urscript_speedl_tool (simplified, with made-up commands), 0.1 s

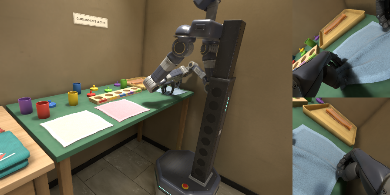R 322 380 1491, -3 100 -2, -77 -1 64, 4, tips 15 37 124, 21 56 125, 4 56 126, -13 57 121, -28 59 109. L 217 401 1314, 2 100 5, 77 2 -64, 39, tips 16 -22 124, 21 -73 125, 4 -81 125, -12 -75 121, -27 -76 109. Base. Camera 417, 2 33 94, 100 -7 0

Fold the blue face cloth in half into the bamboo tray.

right: speedl(in_tool([-0.002, 0.001, -0.013, 0.00, 0.00, 0.00]), a=5)
right: rq_move(197)
right: set_thumb([0.000, -0.081, 0.000])
right: set_index([0.000, 0.080, 0.000])
right: set_middle([0.005, 0.065, -0.005])
right: set_ring([0.000, 0.080, 0.000])
right: set_little([0.000, 0.070, 0.000])
left: speedl(in_tool([0.003, 0.000, -0.033, 0.00, 0.00, 0.00]), a=5)
left: rq_move(131)
left: set_thumb([-0.005, 0.078, 0.010])
left: set_index([-0.001, -0.066, 0.010])
left: set_middle([0.000, -0.057, 0.006])
left: set_ring([0.000, -0.068, 0.015])
left: set_little([-0.006, -0.059, -0.006])
set_base([0.000, 0.000, 0.00])
